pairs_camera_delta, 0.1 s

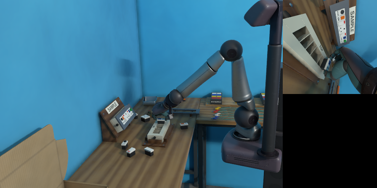R 113 145 1602, 21 59 78, -96 -1 27, 26, tips 16 19 124, 16 74 125, 6 45 63, -10 43 56, -22 42 51. Base. Camera 1465, -7 -96 -28

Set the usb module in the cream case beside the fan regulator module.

position x=+0 y=+7 z=+2 grip=-15 thumb thumb_x=+1 thumb_y=+13 thumb_z=-2 index index_x=+1 index_y=-12 index_z=-2 middle middle_x=+0 middle_y=+0 middle_z=+0 ring ring_x=+0 ring_y=+0 ring_z=+0 little little_x=+0 little_y=+0 little_z=+0 | base forward=+0 left=+0 turn_left=+0.0
